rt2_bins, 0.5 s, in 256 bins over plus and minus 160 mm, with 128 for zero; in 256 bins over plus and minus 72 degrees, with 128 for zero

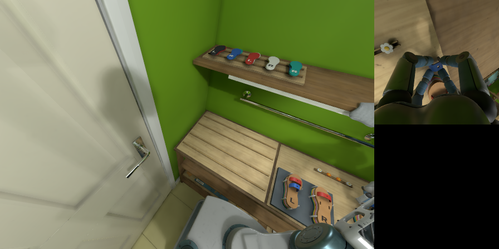R 549 -478 806, -6 -40 -92, -90 -37 22, 22, tips 0 -23 156, 25 0 156, 0 17 155, -24 0 157. Base. Camera 4 205 1496, 53 35 -77, 55 -83 0

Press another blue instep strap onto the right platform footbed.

0 128 128 128 128 128 128 202 128 118 130 141 128 131 128 138 130 113 128 131 128 128 128
